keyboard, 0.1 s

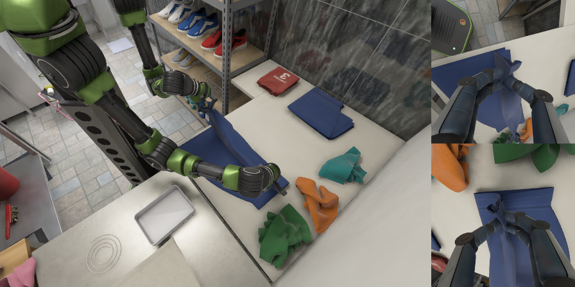R 199 761 334, 24 95 18, -76 30 -58, 1, tips 0 -9 145, 12 9 146, -12 9 146. L -48 665 659, 24 95 19, 91 -29 31, 0, tips 0 9 143, 12 -6 145, -12 -5 144. Base. Camera 1710, -2 82 57, 100 2 0

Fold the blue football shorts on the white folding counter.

R> a1 s1 x1 L> a1 s1 B -1 0 0.0
